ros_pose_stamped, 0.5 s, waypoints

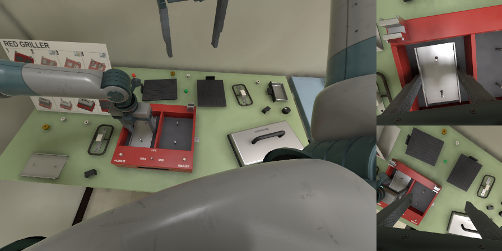R 497 -163 332, 0 0 -100, 0 -100 0, 128. L 450 72 35, -1 0 -100, -39 -92 0, 89. Base. Camera 118 -22 589, 46 -16 -87, -32 -95 0
right_pose: {position: {x: 0.4967, y: -0.1626, z: 0.3320}, orientation: {x: -1.000, y: 0.000, z: 0.001, w: 0.000}}
right_gripper: {position: 0.1280}
left_pose: {position: {x: 0.4500, y: 0.0719, z: 0.0352}, orientation: {x: 0.980, y: -0.199, z: -0.002, w: 0.002}}
left_gripper: {position: 0.0894}
base: {forward: 0.0000, left: 0.0000, turn_left: 0.000}

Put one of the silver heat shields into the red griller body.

right_pose: {position: {x: 0.5439, y: -0.1753, z: 0.2885}, orientation: {x: -0.999, y: 0.044, z: 0.002, w: 0.001}}
right_gripper: {position: 0.0990}
left_pose: {position: {x: 0.4490, y: 0.0714, z: 0.0417}, orientation: {x: 0.980, y: -0.199, z: 0.001, w: -0.001}}
left_gripper: {position: 0.1044}
base: {forward: 0.0001, left: 0.0001, turn_left: 0.000}
